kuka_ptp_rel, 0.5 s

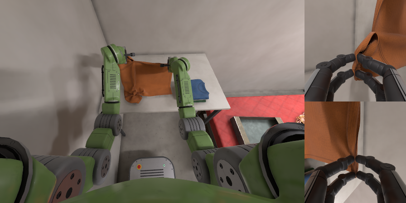R joints -3 8 43 66 17 -74 24, 749 -173 235, 80 -1 -60, 60 0 80, 1, tips 18 -8 144, 18 8 144, -18 9 145, -18 -7 144. L joints -5 16 40 73 149 89 158, 750 154 318, 81 0 -59, -59 0 -81, 0, tips 19 8 144, 18 -7 144, -18 -9 146, -18 7 144. Torso joints 723. Base. Head -3 58. Camera 104 -4 775, 53 -3 -85, -5 -100 0

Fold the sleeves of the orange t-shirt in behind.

R: PTP_REL {A1 0.21, A2 9.59, A3 -6.88, A4 -10.16, A5 -2.09, A6 6.65, A7 -1.98}
R: GRIP(0.0)
L: PTP_REL {A1 0.63, A2 7.89, A3 -6.62, A4 -8.87, A5 3.43, A6 -6.86, A7 2.11}
L: GRIP(0.2)
